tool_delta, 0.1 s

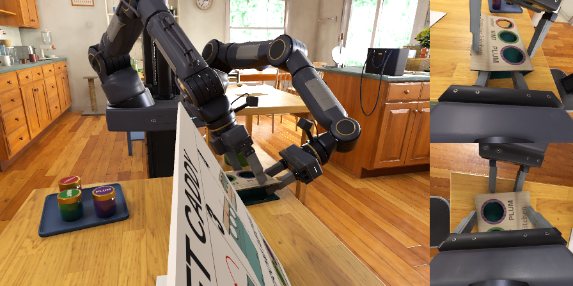R 82 285 632, 47 88 -3, 35 -22 -91, 110. L 124 314 634, -85 50 -19, -21 0 98, 46. Camera 1131, 0 32 95, 100 -1 0

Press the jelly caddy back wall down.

R498509505510500505500 L487504507499496499499
